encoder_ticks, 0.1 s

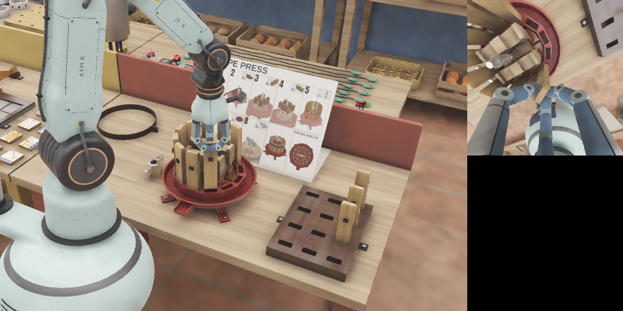R joints 28 0 134 7 40 118, 281 -143 218, 2 1 -100, -86 -50 -2, 7, tips 0 -19 147, 6 5 144, -6 5 144. Torso joints 291. Base. Camera -660 -647 946, 74 35 -58, 44 -90 2
2362,2045,3568,2123,2501,3385,7,0,-19,147,6,5,144,-6,5,144,291,0,0,2048

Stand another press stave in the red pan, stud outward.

2358,2062,3581,2122,2468,3393,7,0,7,132,-2,-12,135,3,-15,133,291,0,0,2048
